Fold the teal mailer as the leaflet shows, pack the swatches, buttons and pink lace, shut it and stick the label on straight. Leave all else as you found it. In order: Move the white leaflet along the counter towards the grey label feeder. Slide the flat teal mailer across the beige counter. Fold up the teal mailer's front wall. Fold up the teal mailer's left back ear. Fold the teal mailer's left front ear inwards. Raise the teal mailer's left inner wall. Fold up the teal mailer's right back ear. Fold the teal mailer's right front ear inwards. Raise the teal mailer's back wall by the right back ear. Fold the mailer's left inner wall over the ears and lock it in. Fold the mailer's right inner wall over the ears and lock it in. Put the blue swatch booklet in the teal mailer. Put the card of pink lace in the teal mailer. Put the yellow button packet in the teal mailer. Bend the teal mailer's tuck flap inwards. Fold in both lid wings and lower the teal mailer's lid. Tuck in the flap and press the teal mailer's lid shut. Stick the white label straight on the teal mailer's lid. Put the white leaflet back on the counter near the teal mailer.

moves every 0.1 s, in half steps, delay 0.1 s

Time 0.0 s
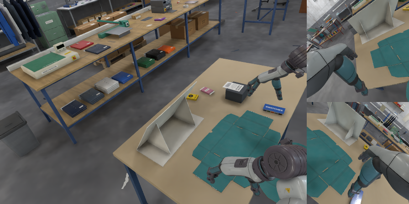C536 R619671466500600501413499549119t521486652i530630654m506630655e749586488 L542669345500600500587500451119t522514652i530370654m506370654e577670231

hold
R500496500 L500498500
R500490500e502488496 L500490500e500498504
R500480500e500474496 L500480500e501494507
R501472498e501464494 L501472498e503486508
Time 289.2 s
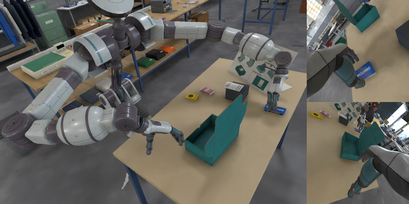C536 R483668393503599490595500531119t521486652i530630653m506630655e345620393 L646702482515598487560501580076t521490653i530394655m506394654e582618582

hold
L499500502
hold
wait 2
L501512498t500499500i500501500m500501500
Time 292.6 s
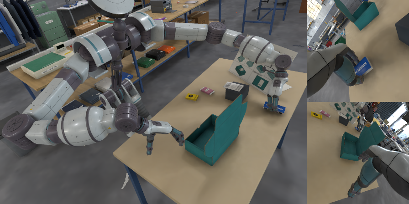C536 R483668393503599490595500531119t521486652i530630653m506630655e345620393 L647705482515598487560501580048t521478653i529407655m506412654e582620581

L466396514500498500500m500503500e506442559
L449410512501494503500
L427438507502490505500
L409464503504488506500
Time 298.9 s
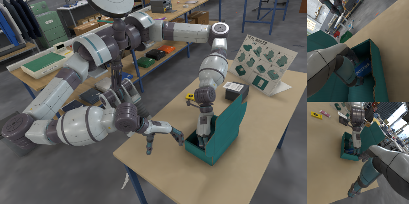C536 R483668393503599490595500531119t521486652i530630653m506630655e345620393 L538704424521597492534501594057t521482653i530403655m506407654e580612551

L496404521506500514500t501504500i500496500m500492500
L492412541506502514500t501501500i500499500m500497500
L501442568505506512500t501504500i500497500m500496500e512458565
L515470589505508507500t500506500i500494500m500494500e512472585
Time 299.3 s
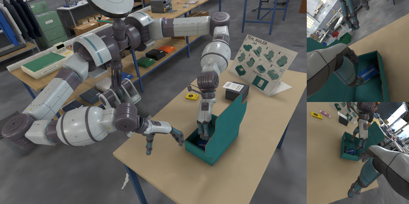C536 R483668393503599490595500531119t521486652i530630653m506630655e345620393 L536684429511599495534501594063t521484653i530400655m506400654e583599556

L524490598504510505500e509488597
L530500599503512504500e504496601
L533504598503512504500i500499500e501498604
L532510600503512504500e496506604
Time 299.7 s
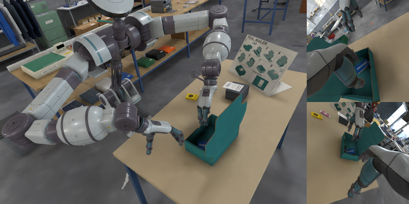C536 R483668393503599490595500531119t521486652i530630653m506630655e345620393 L542680451507600496542501591074t521489653i530395655m506395654e584595582

L530508599503512504500e491506601
L532506600503512504500e486506601
L532506600503512504500e481510598
L532508600504512502500e477510596
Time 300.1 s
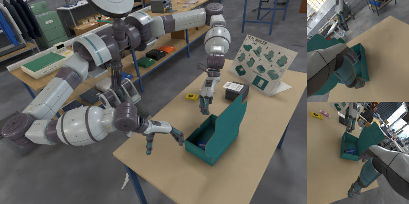C536 R483668393503599490595500531119t521486652i530630653m506630655e345620393 L548681473505600496550501586075t521490653i530395655m506395654e582596605

L532504600504514502500e473506596
L532508600503514504500e469508590
L533506598503512504500e466506588
L532508600504512502500e463504585
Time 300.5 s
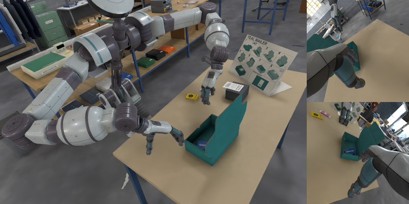C536 R483668393503599490595500531119t521486652i530630653m506630655e345620393 L555682494503600496559501581075t521490653i530395655m506395654e575598626

L532506600504512502500
L532506600505512503500
L532506600505512503500
L533506598504512502500
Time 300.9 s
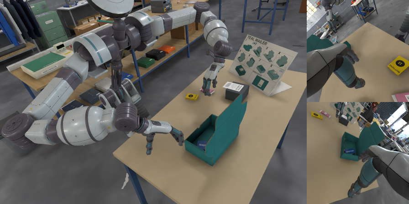C536 R483668393503599490595500531119t521486652i530630653m506630655e345620393 L561682513502600497565501576075t521490653i530394655m506395654e568599639

L533506598504512502500
L532506600504514502500
L532508600504514502500
L532506595504512502500
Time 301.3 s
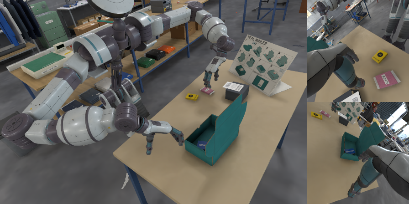C536 R483668393503599490595500531119t521486652i530630653m506630655e345620393 L568683534500600498572501570075t521490653i530394655m506395654e559599653

L526506576504508502500
L519504555504506502500
L510504530
hold
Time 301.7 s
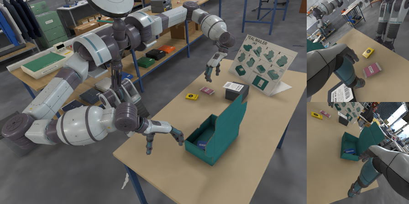C536 R483668394503599490595500531119t521486652i530630653m506630655e345620393 L573684551499600499577502564075t521490653i530394655m506395654e552599661

hold
hold
L490520502
L476540503t500501500i500499500m500499500
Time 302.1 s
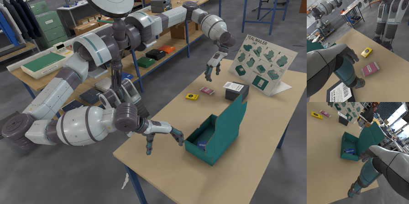C536 R483668393503599490595500531119t521486652i530630653m506630655e345620393 L573684552499600500577501564075t521490653i530394655m506395654e551599661

L464558504
L460564504m500499500
L467554503
L478538504
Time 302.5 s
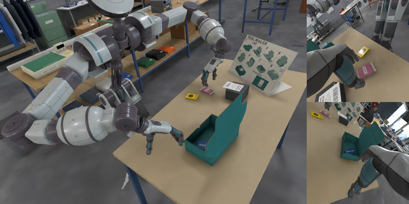C536 R483668393503599490595500531119t521486652i530630653m506630655e345620393 L566697553499600500577501564076t521490653i530394655m506394654e552600661

L487520503
hold
hold
L500512500t500499500i500501500m500501500
